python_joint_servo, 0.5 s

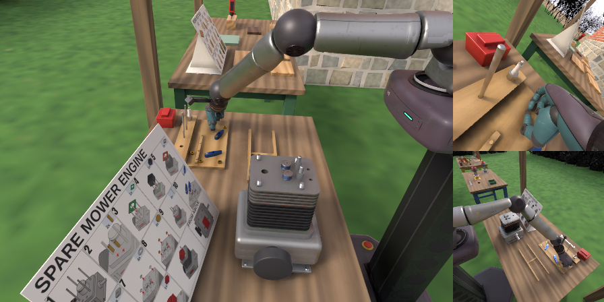R joints 3 91 -37 56 5 22 72, 635 -311 8, 0 0 -100, 27 -96 0, 3, tips 18 33 106, 18 59 108, 7 44 69, -9 40 61, -21 40 55. Torso joints 785. Base. Camera 527 687 628, 4 -81 -59, -100 -6 3
arm.servo_j([0.056, 1.594, -0.652, 0.982, 0.082, 0.377, 1.251])
arm.gripper.move(0.003)
arm.move_thumb(0.018, 0.033, 0.106)
arm.move_index(0.018, 0.059, 0.108)
arm.move_middle(0.007, 0.044, 0.069)
arm.move_ring(-0.009, 0.040, 0.061)
arm.move_little(-0.021, 0.040, 0.055)
torso.move(0.785)
base.move(0.000, 0.000, 0.000)

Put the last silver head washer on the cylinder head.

arm.servo_j([0.049, 1.528, -0.642, 1.038, 0.076, 0.379, 1.221])
arm.gripper.move(0.000)
arm.move_thumb(0.018, 0.038, 0.103)
arm.move_index(0.019, 0.053, 0.105)
arm.move_middle(0.007, 0.044, 0.065)
arm.move_ring(-0.010, 0.041, 0.057)
arm.move_little(-0.021, 0.041, 0.052)
